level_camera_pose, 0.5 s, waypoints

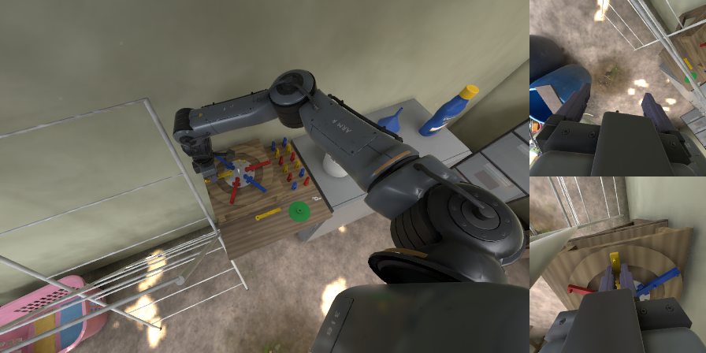R -199 701 375, 0 100 1, -37 0 93, 13. L -275 280 -176, 0 100 0, 58 0 82, 94. Base. Head -55 62. Camera 835, 0 88 47, 100 0 0
R450675344500600501463500593013 L431570206500600500558500582094 B500500500 E500500

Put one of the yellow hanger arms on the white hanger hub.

R450678344500600501464500593000
